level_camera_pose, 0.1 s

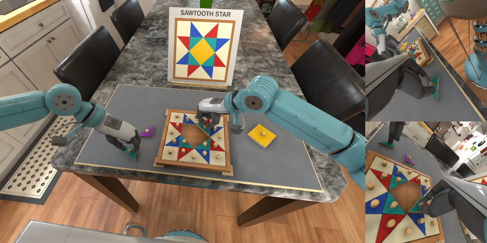R 81 450 346, -3 100 2, -78 -4 63, 0, tips 15 37 124, 16 59 125, 7 45 63. L -170 461 259, 0 100 0, -100 0 4, 10, tips 15 -29 124, 15 -65 125, 6 -44 74. Base. Camera 1417, 0 78 62, 100 0 0
R520613336497600502422496563000t500500500i500500500m500500500 L458615315500600500400500504010t500500500i500500500m500500500 B500500500

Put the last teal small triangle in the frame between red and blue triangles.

R520615337497600502422496562000t502512496i501490496 L458617315500600500400500504010t500499500i499500500m500500499
